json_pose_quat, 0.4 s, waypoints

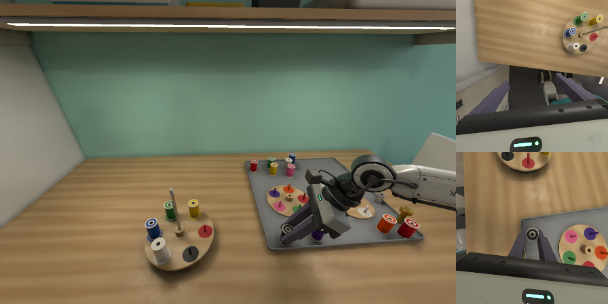R 382 -286 39, 25 39 -89, 84 -55 0, 29. L 370 269 297, 0 0 -100, 0 -100 0, 128. Base. Head -20 30. Camera 155 -31 471, 81 -29 -50, -34 -94 0
{"right": {"position": [0.382, -0.286, 0.039], "rotation": [0.114, -0.853, -0.463, -0.211], "gripper": 0.029}, "left": {"position": [0.370, 0.269, 0.297], "rotation": [0.000, 1.000, 0.001, 0.000], "gripper": 0.128}, "base": [0.000, 0.000, 0.000], "head": [-0.346, 0.523]}

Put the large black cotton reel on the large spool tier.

{"right": {"position": [0.386, -0.261, 0.068], "rotation": [0.116, -0.847, -0.474, -0.210], "gripper": 0.023}, "head": [-0.344, 0.524]}
